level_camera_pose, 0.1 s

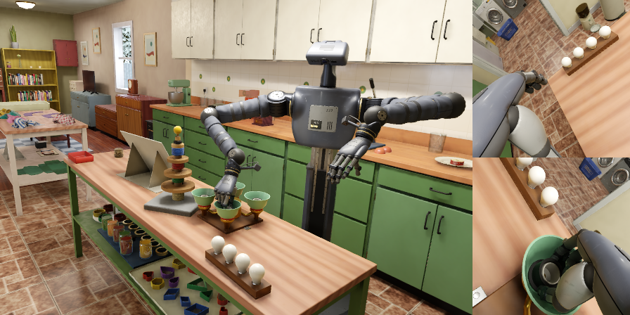R -14 568 1318, -1 100 -1, -39 -1 -92, 22, tips 14 22 123, 15 74 124, 7 45 63, -10 43 56, -22 42 51. L 367 344 1094, 0 100 0, 82 1 58, 96, tips 15 22 117, 21 -116 118, 4 -117 119, -12 -117 116, -28 -112 97. Base. Camera 663, 1 26 97, 100 -3 0
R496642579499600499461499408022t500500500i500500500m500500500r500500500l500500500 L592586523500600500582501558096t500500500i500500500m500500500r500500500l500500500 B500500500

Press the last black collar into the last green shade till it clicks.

R496646579500600500461500408008t507547477i508451476 L591587523500600500582500558096t501500500l500498498
